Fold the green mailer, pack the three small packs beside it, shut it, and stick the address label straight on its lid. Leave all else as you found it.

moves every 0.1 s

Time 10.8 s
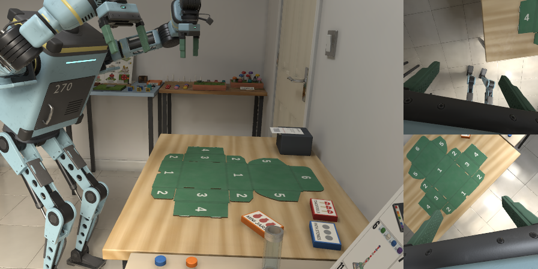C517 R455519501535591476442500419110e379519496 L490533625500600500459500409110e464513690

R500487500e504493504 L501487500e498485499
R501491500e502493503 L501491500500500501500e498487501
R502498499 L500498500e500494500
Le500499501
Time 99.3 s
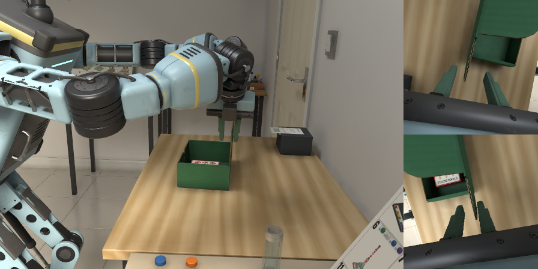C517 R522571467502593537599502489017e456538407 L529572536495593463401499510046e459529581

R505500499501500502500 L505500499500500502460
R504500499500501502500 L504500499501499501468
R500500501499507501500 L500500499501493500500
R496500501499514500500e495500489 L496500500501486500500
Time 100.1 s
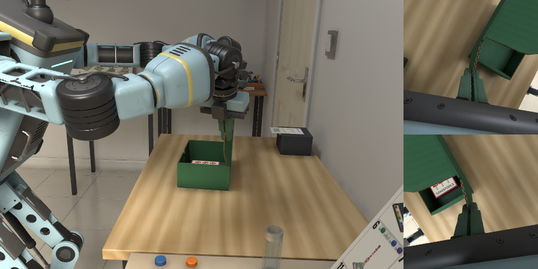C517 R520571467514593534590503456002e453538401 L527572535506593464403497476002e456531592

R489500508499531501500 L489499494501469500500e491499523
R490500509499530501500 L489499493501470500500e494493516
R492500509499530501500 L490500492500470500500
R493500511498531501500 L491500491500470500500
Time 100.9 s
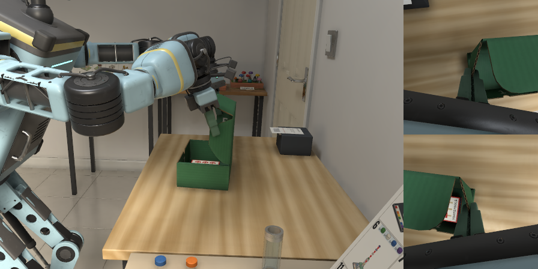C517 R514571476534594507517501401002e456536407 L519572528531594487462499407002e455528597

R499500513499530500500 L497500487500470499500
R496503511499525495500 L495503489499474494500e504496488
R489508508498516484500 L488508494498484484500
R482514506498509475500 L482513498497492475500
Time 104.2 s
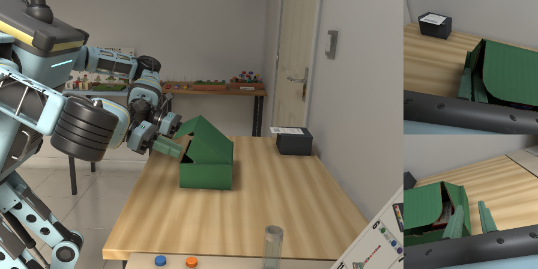C517 R491582471591540491490501401028e451548402 L504589526594532490489500401002e449546605

R517479491507500527500e490479475 L500500500500500499500
R519479494507500530500e491487481
R521482495506499531500
R527485497504498532500
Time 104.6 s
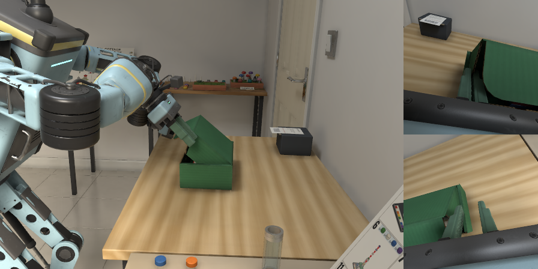C517 R501573468564577497489506401028e448540394 L504589526594531490489500401002e449546605

R529489502503498531500
R526495516502499528500
R523501527500499525500
R521507536500499521500
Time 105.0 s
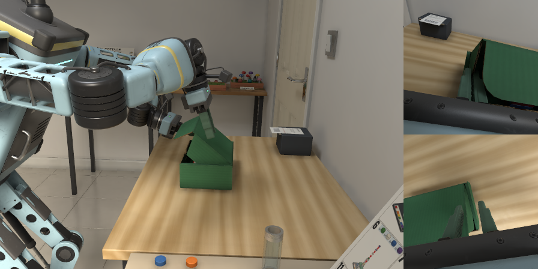C517 R512572477528596500489503401028e457535408 L504589526594531490489500401002e449546605

R520513542500499516500e520496559
R519517545499500512500
R517520546499501508500
R513524539499500505500
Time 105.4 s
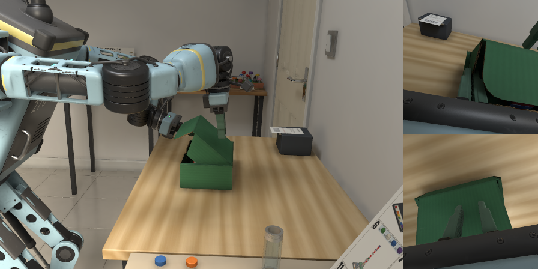C517 R520579497511599500490501401028e464534435 L504589526594531490489500401002e449546605

R507527520
R502523503
R501512498
hold
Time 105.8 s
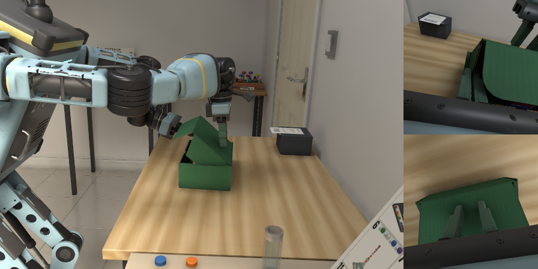C517 R521586499510599499490501401028e464537442 L504589526594532490489500401002e449546605

R500504499
hold
L501499500500499499526
hold
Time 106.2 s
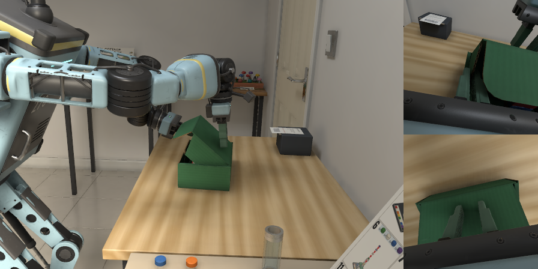C517 R521586499510599500490501401028e464538442 L504589526594531490489500401013e449546605

hold
hold
L495499500
L482494500
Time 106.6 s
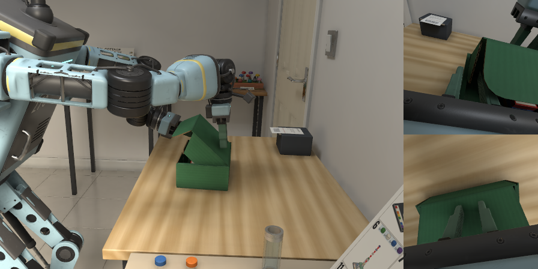C517 R521587499510599499490500401028e464538442 L502588526595531490490500401028e449547605

L476490506500499500500
L485490523e489492522
L494486532500500503500e483485532
L494472523500500512500e483484530
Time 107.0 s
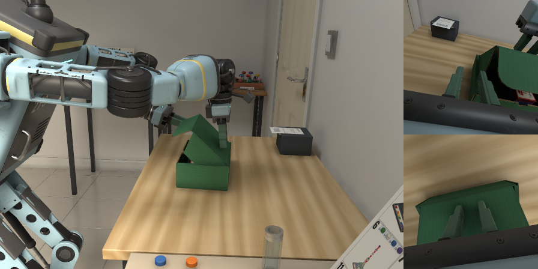C517 R521587499510599499490500401028e464538442 L496582536593535491490500400028e444544614

L490460506501499520500e492486515
L487466481502500518500e511489487
L487482459501501512500e526494462
L489497448501500507500e531500448
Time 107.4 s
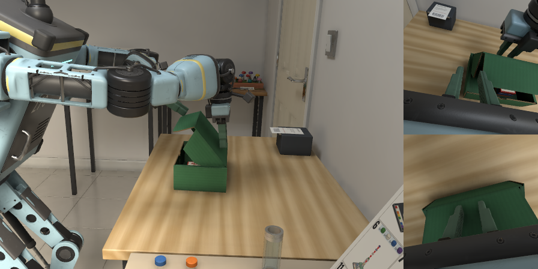C517 R521587499510599499490500401028e464538442 L491570526583555492490500401028e447539610

L491507447e527505444
L495516456500500501500e518511454
L501521468e509514468
R501500500 L510523483e503513483
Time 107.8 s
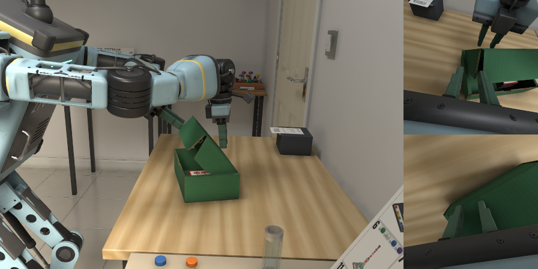C517 R521587499510599499490500401028e464538442 L489577509582557492490500400028e455543591

R502500499 L517522493e498515495
R501500498 L517516499e497513500
L515506499
R498501501 L513503500
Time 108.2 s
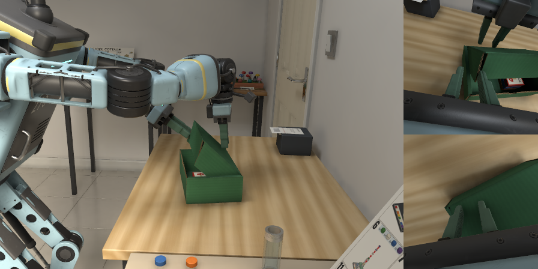C517 R522586498511599499490500401028e464538441 L495582507582557492490500401027e455547589

R497503501 L512503500
R496505502500500501500 L507505500
R496507500 L500508501
R496507500 L500507501
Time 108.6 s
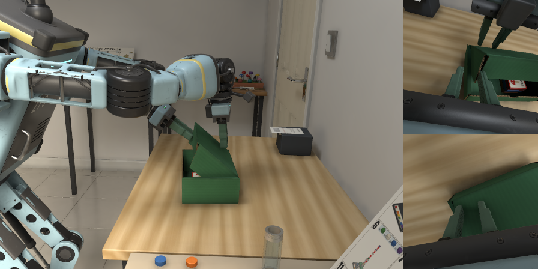C517 R521587499511599499490500400028e464538441 L496584507582556491490499400028e455548589

L501505501501500501500
hold
hold
R497504500500495501500 L499499498501495500500
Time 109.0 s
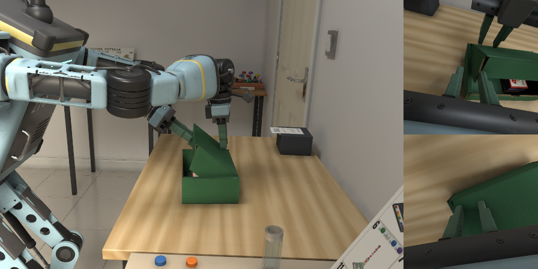C517 R521587499511599499491500400028e464538441 L496585507582557492491500400028e454549589

R497504499500490501500 L496499496501490500500
R496505499501489501500 L494501495500489500500
R496507500501491501500 L494505497500491500500
R496508500500495501500 L495507499500494500500
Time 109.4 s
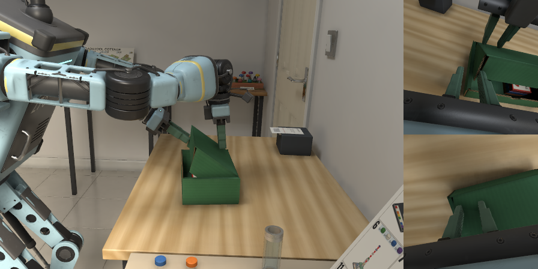C517 R519587498511599501505500400028e463539439 L493586506582557505506500400027e455552581

R497508500500498501500 L496507499e500502496
L499504500
hold
hold
R497507500 L499502499
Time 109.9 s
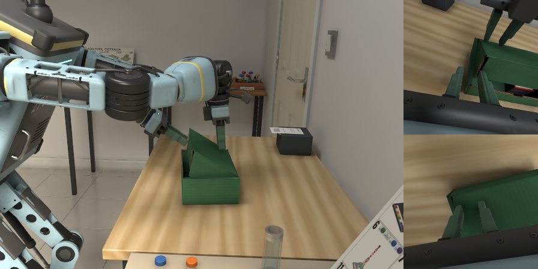C517 R519588498511599501506500400028e463539439 L492588506582557506507500400028e455553580

R496509500500499501500 L496504499500499500500
R496510500 L495506499
R496510500e499502496 L495505498
R497511500 L487496498
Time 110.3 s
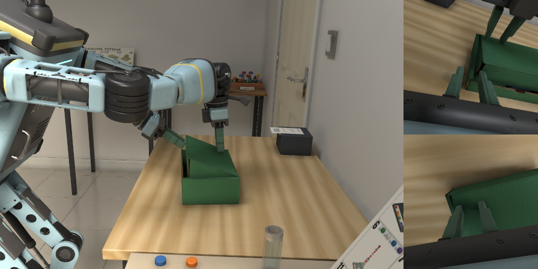C517 R518590498511599501507500400028e463540438 L490590506582557507508500400027e455555579

R497511500500499501500 L481485502
R498511500 L488479525499500503500e499488525
R498510500 L499477550500500505500e494480552
R499509500 L510479558504503505500e488477561
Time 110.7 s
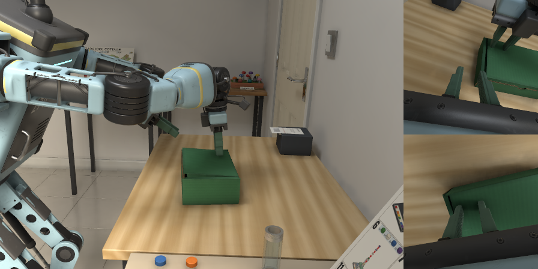C517 R517593498510599501508500400028e463541437 L485582516579560506507500400028e454550589

R499507500 L518484553509507505500e484475557
R499506500500500500500 L531491542516513503500e485473545
R499506500 L542496533523519500500e488474532
L547499529526522499500e489476524
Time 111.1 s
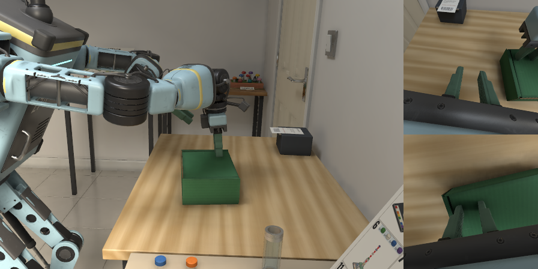C517 R517593498511599501507500400028e463541437 L498578535578562505488523404028e448539609

R500503500 L547499528526522499500e490478519
R500492500 L547499529526522499500e491480516
R499479497 L546501528526522499500e494483510
R496473486500500501500 L547500528527522499500e495483508
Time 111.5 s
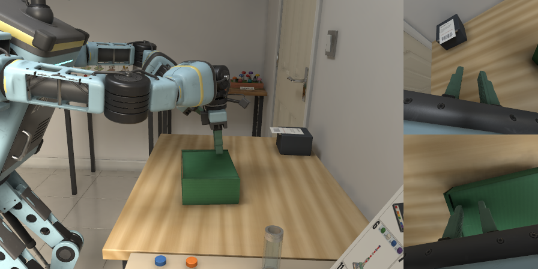C517 R517589498510599501508500400028e463539437 L519578548581559502460558429028e444530616

R493478474500500502500 L546499528526522499500e497484504
R491483464500500502500 L546500527526522499500e500484499
R489486459500500503500 L546500527527523499500
R488486457500500504500 L545501527527523499500
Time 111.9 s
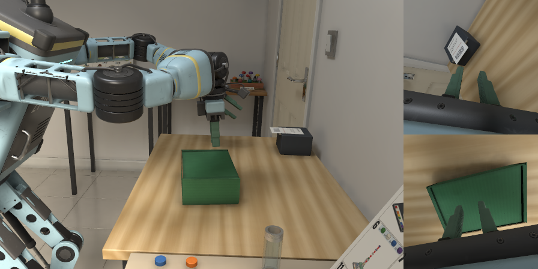C517 R513581484507600501508500400028e462536422 L539578560582557497444579474028e444523616

R488487457499500504500 L543501526525521499500
R488486458499500503500 L527500515515513499500
R488486457500500503500 L509500504
R488485457500500503500e486492467
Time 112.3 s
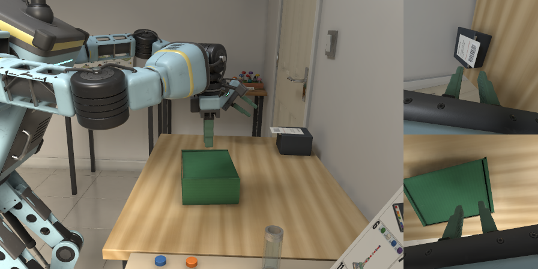C517 R508575465503600501508500400028e456535407 L552578567582557494443582504028e447521612

R489487460499500503500e486491471
R493492475
hold
R500500501500500501500
